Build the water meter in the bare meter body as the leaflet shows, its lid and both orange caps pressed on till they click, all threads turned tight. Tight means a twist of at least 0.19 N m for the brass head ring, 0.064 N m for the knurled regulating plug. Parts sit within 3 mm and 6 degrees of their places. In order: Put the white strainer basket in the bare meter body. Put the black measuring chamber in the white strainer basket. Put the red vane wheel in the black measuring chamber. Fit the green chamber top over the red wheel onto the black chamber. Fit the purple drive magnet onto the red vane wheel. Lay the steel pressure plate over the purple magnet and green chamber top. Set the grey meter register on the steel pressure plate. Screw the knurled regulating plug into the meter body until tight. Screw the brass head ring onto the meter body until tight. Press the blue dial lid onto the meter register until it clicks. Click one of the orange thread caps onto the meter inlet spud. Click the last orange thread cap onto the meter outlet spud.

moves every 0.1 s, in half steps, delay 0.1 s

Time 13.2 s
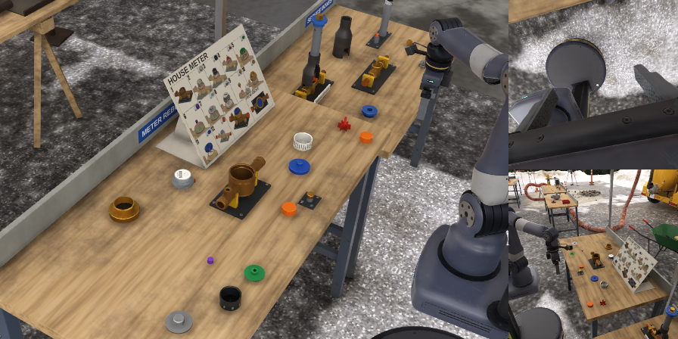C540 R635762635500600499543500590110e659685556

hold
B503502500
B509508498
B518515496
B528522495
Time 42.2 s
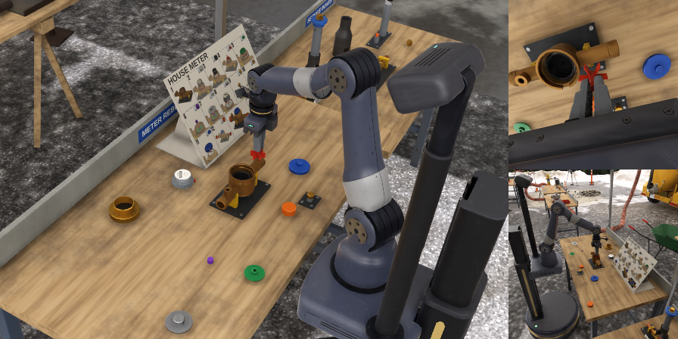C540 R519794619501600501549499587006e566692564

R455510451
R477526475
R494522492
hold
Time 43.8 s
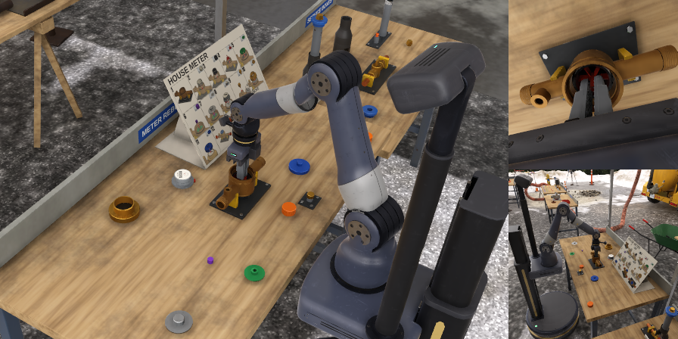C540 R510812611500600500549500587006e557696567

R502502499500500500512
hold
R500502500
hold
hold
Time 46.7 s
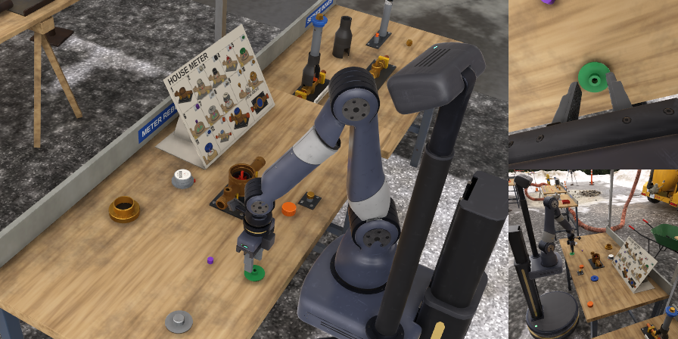C540 R519821537500600501549500587037e563689536

R506514498
R509526498
R507530499500502500500
R503528500
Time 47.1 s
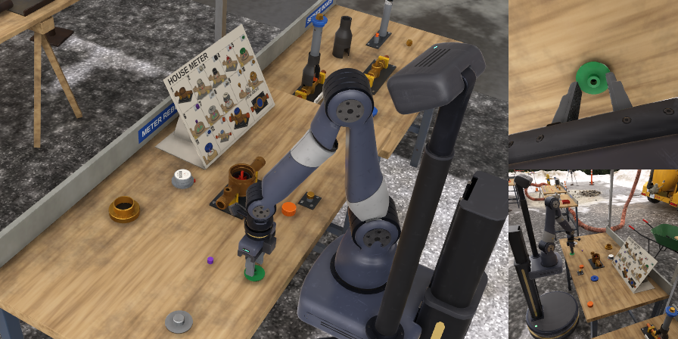C540 R521825536500600501549499587037e560690536

R500516500
hold
R501500502
R501500502498500501496
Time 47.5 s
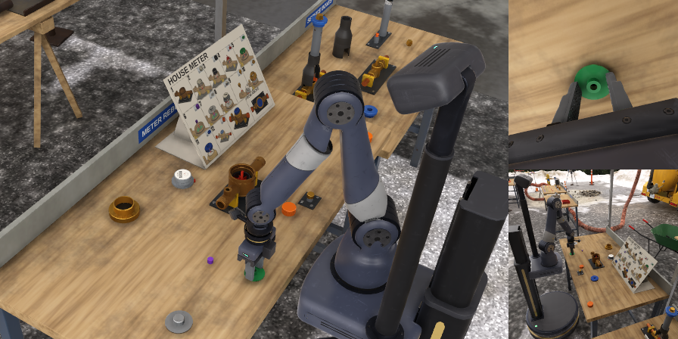C540 R521828536500600501550499587037e555691536

hold
R501500502500500500496
hold
R500500500500500500496
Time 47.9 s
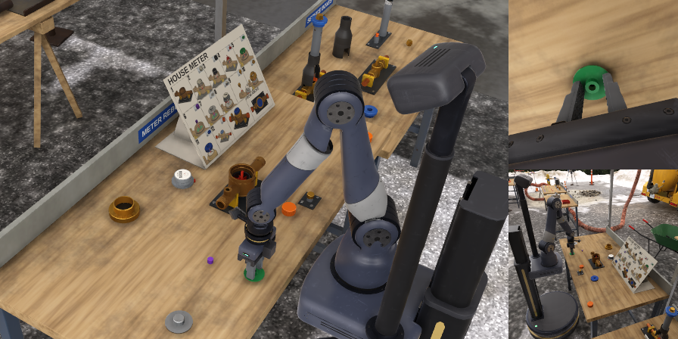C540 R521828536500600500550500587029e555691536

hold
R503500500500500500496
hold
R501500502500500500496
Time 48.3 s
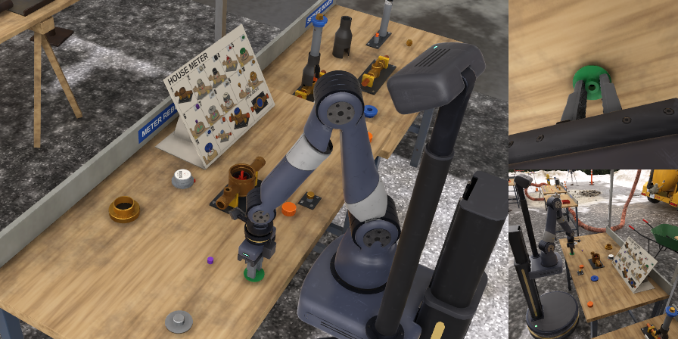C540 R521828536500600500550500587021e555691536

hold
R500500500500500500496
hold
R501500502500500500496
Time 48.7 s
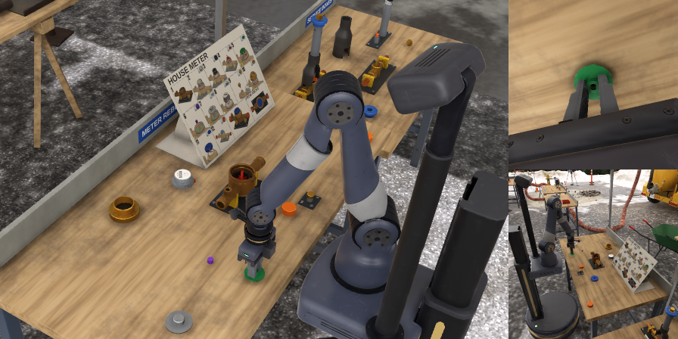C540 R521828536500600500550500587017e555691536

R501500502500500500505
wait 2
R501476502
R501448502
R500424510
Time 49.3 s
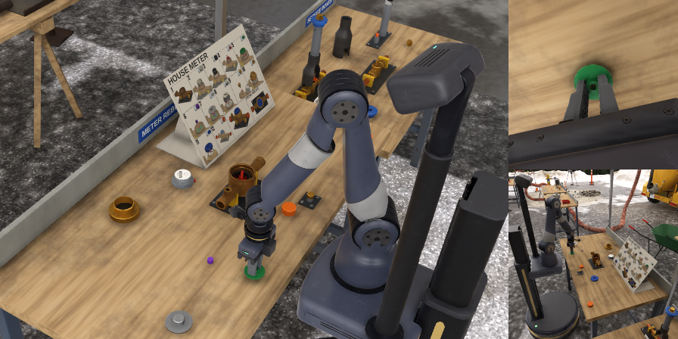C540 R520824536500600500550499587016e557691536

R497412525
R494428559
R490456589
R487474604
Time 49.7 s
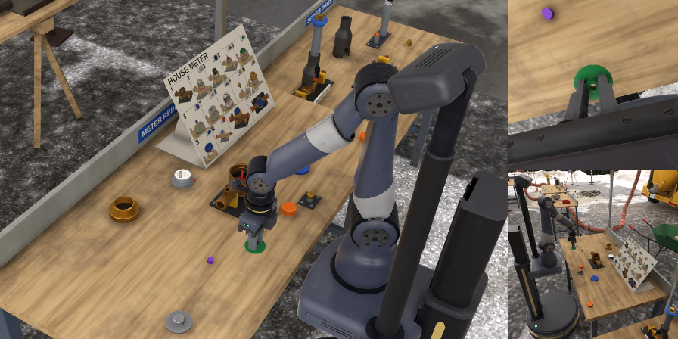C540 R519808545500600500550500587016e575686538

R487482607
R486486609
R486486609
R485484611
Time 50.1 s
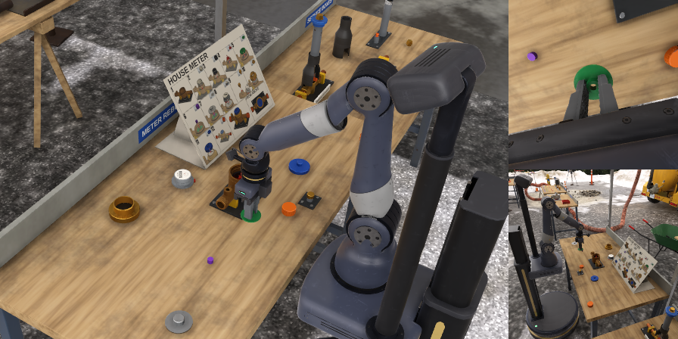C540 R516804568500600499550500587016e573687543

R487484607
R487486607
R486486609
R486486609
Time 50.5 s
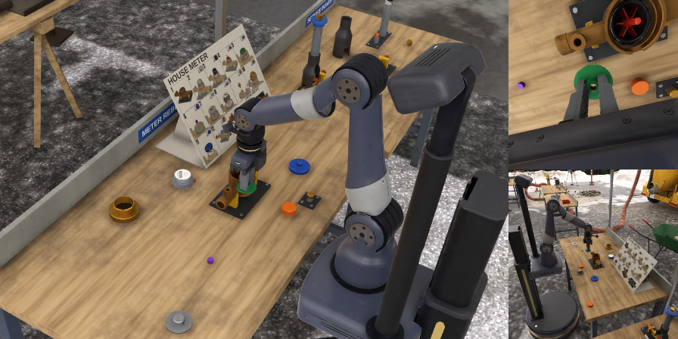C540 R513801592500600499550500587016e567689551

R487488601
R492508566
R497526534
R500520513
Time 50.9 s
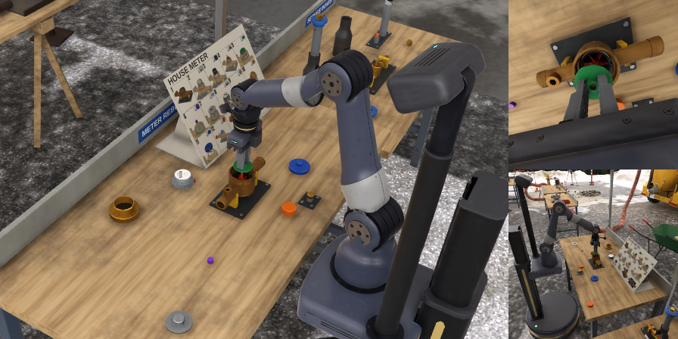C540 R510801610500600499550500587016e562693561

hold
R502500499
hold
hold
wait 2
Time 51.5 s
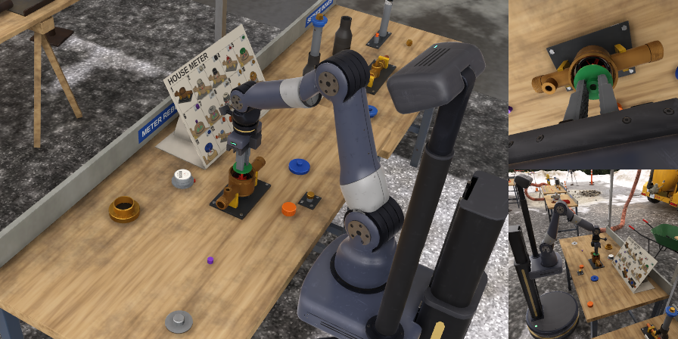C540 R510802611500600500550500587016e560694563

R500500497
hold
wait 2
R503508500
R504520502
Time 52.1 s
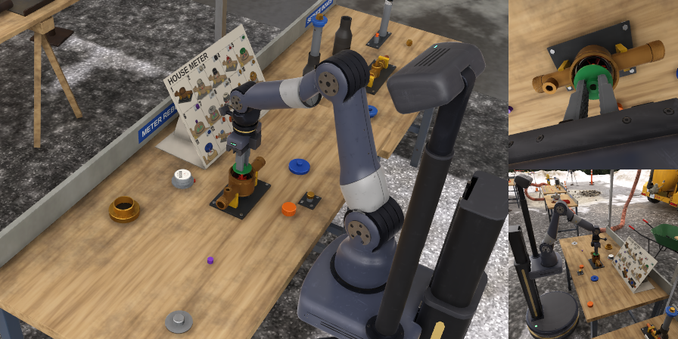C540 R510803610500600500550500587016e560694563

R501528502
R500528500
R502526499
R502532499
